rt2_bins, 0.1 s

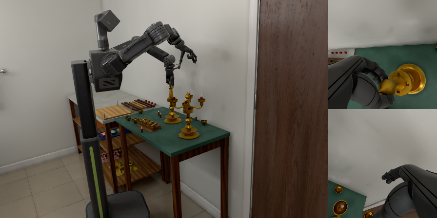R 561 -93 483, 0 0 -100, 100 0 0, 81, tips 13 -11 103, 20 89 104, 5 90 105, -8 34 56, -18 33 50. L 527 170 277, -28 -34 -90, -43 -79 44, 26, tips 13 -20 104, 20 -59 105, 5 -58 105, -8 -34 51, -17 -33 46. Base. Camera -88 -1663 695, 27 92 -29, 95 -30 -6

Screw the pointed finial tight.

0 128 128 128 128 128 128 0 128 128 128 128 128 128 128 128 128 128 128 128 128 128 128 128 127 128 128 127 87 219 128 128 128 128 128 128 128 128 128 128 128 127 128 128 128 128 128 128
